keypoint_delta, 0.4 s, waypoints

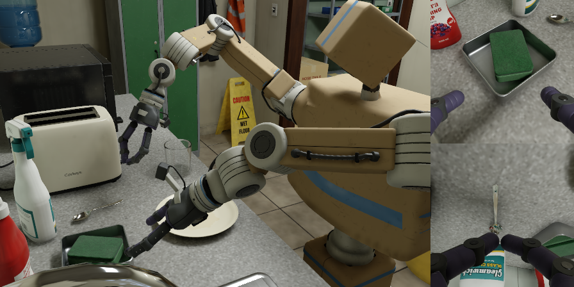R -216 417 844, -36 85 -39, 74 0 -67, 1, tips 0 -11 143, 0 6 142. L -132 435 570, -74 65 18, 23 0 97, 76, tips 0 46 146, 0 -46 146. Camera 531, 0 40 92, 100 -1 0

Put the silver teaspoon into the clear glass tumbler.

R450563459464478491495478463t500492503i500512505 L587478465504501506501502497t500500500i500500500
